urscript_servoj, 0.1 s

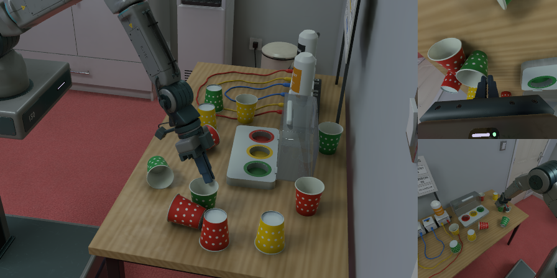R joints 2 54 -15 94 23 6 -20, 692 -171 83, 43 -23 -87, 21 97 -15, 3. Torso joints 550. Base. Camera 857 -1207 856, -13 84 -53, 99 17 2
servoj([0.0285, 0.9425, -0.2692, 1.6369, 0.4092, 0.1078, -0.3547])
rq_move(247)
set_torso([0.550])
set_base([0.000, 0.000, 0.0000])

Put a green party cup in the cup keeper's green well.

rq_move(255)
